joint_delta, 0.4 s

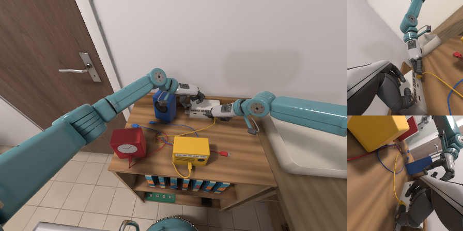R joints 87 43 -103 90 85 -27 -41, 580 -156 54, 40 -7 -91, 18 98 0, 15, tips 17 26 106, 17 67 107, 6 44 74. L joints 70 10 -59 56 95 -50 -52, 607 -44 107, 9 -33 -94, -25 90 -34, 10, tips 17 -29 106, 18 -65 108, 6 -43 74. Torso joints 290. Base. Head 6 49. Camera 153 8 542, 66 7 -75, 10 -100 0

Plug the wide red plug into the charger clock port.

R447544550657082383999500t500500499i500500500m500500500 L500500500501500500501501t500500500i499500500m500500500 B500500500 E499500
